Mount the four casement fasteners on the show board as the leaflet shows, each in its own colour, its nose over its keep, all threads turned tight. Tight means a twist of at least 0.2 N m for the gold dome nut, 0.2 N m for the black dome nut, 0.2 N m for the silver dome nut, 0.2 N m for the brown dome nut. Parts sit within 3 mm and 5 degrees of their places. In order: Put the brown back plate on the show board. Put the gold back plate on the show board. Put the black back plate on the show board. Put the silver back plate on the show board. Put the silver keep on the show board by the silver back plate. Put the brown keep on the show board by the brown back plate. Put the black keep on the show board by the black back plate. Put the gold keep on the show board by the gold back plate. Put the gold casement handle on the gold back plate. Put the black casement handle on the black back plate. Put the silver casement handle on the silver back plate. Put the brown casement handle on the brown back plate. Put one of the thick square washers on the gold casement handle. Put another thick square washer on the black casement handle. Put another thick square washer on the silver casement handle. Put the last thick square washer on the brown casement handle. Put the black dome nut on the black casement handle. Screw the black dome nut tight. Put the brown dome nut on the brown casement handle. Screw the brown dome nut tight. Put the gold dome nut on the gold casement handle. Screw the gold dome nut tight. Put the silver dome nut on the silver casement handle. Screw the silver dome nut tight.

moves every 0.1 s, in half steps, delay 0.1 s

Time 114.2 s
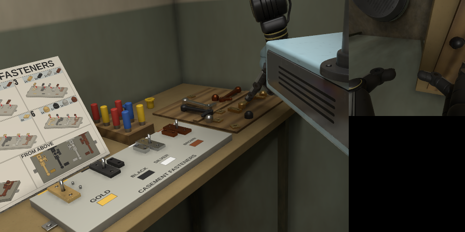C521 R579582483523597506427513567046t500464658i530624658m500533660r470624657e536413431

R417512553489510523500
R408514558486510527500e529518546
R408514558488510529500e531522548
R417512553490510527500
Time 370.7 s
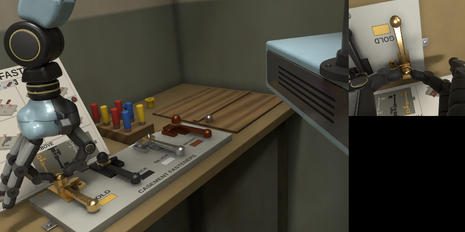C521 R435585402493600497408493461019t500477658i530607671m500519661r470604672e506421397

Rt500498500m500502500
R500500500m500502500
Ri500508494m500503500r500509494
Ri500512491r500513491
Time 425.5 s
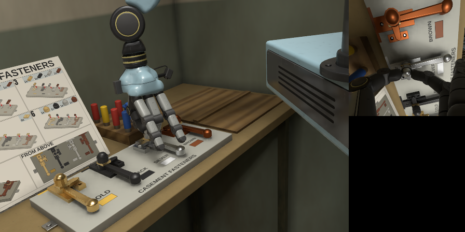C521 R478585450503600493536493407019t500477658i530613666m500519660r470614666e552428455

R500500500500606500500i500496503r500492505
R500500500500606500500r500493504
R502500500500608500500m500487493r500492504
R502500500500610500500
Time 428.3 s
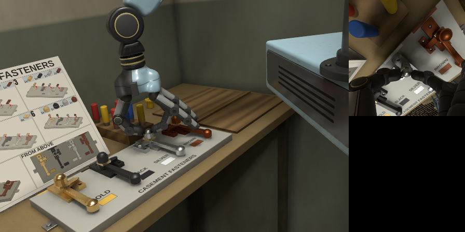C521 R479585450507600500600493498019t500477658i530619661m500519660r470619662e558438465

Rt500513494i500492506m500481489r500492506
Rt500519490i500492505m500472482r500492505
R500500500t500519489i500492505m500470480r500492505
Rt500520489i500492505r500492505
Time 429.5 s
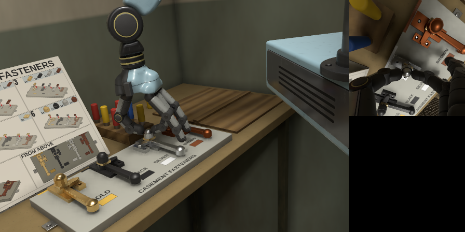C521 R479585450507600498595493471018t500478658i530595676m500520661r470596676e557436463

R502502500500512500500
R500500500500496500500
hold
hold
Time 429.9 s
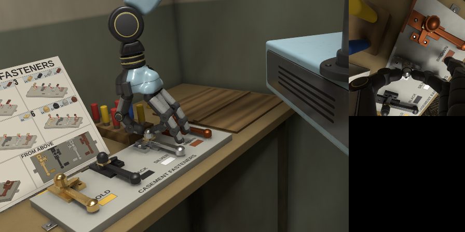C521 R479585450506600498595493470018t500478658i530595676m500520661r470595676e557436463

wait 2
Rt500510495m500483491
Rt500500499m500499500
Rt500499500m500501500
Rt500499500
Rt500498500m500502500
Rm500502500
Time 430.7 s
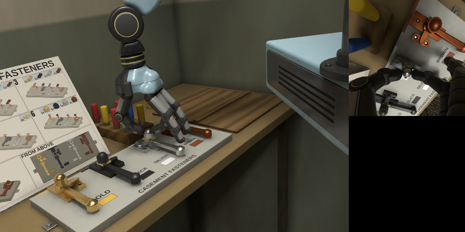C521 R479585450506600498595493470021t500477658i530595676m500521661r470595676e557436463

Rt500498500i500507497m500502500r500507497
Rt500499500i500516491r500517490
R500494500500504500500t500498500i500517490m500502499r500517490
R500482498500512500500t500495500i500516490m500505499r500515490
R498474496500528500500t500491500i500512491m500508499r500514490
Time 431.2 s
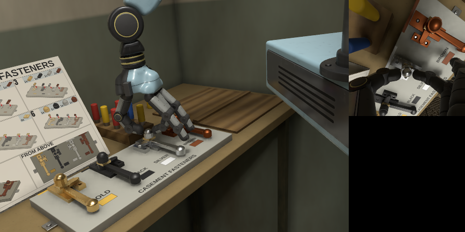C521 R479585450506600498595493468025t500475658i530610668m500523660r470612667e557435462

R496470494500544502500t500489501i500510492m500511500r500510492
R491468489502558502500t500488505i500508494m500511505r500507494
R487464483502570502500t500488510i500505497m500511510
R485462479502576502500t500489513i500502498m500511514
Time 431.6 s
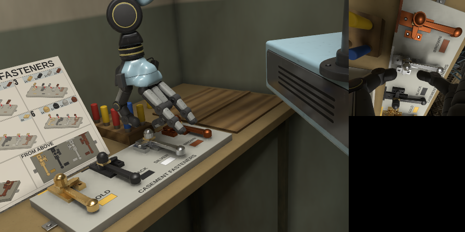C521 R477578448504600497579495439049t500463661i530624658m500536663r470623658e556427457

R485462479502580502500t500490513m500510513r500501499
R483460477502580500500
R483462477500580500500
R483462477502580500500
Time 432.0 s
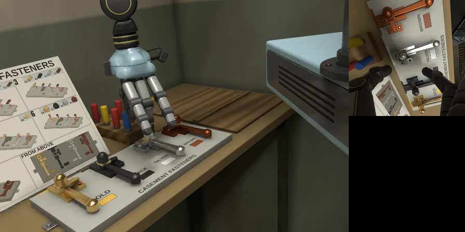C521 R474570444501600497533497406074t500450676i530624657m500548678r470624657e553417446

R483462479502580500500
R481462477502578500500t500500499
R481464477502578500500
R483466479502572500500
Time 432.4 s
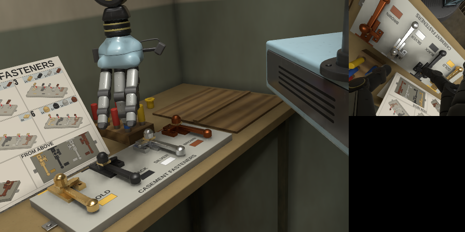C521 R470563439500600498477498403074t500450676i530624657m500548678r470625657e549408434

R487468481502564500500
R491476485500550498500
R493484490500536498500
R494490494500522500500
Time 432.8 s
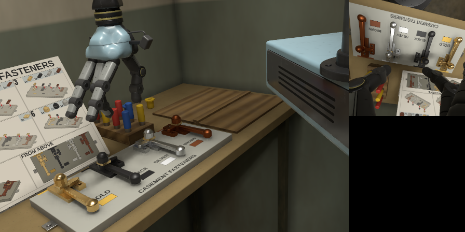C521 R468557436500600499439499421074t500450676i530624657m500548678r470625657e546403426

R498494498500510500500
hold
hold
R500500500500500500500
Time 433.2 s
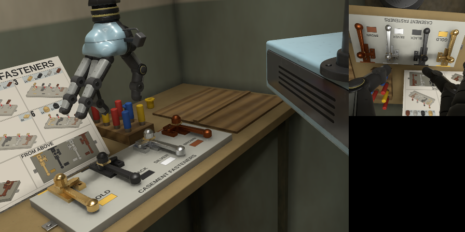C521 R467556435500600499433500426074t500450676i530624657m500548678r470625657e546403425

hold
hold
R500500500
hold
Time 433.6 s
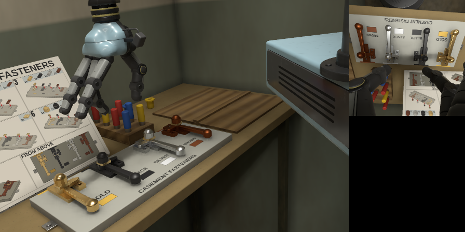C521 R467556435500600500433500426074t500450676i530624657m500548678r470625657e546403425

hold
hold
hold
hold
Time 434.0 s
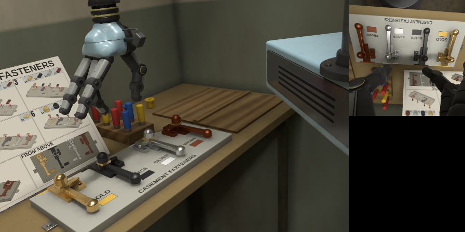C521 R467556435500600500433500426074t500450676i530624657m500548678r470625657e546403425

done
